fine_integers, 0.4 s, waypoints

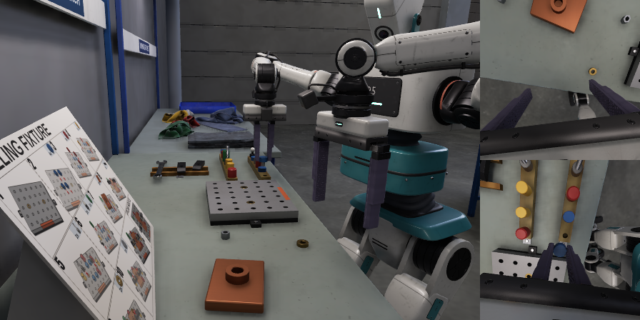R 324 -250 91, 0 0 -100, -95 31 0, 27. L 451 271 128, 0 0 -100, 0 -100 0, 128. Base. Camera 895 758 372, -42 -87 -25, -90 43 2
32381,-25018,9120,18389,-25413,6,2739,45113,27123,12849,31416,-1,4,12800,0,0,0

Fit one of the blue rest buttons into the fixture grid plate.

43618,-15234,10429,18411,-25420,7,8,45135,27152,12823,31407,-1,-1,12800,-14,3,-1
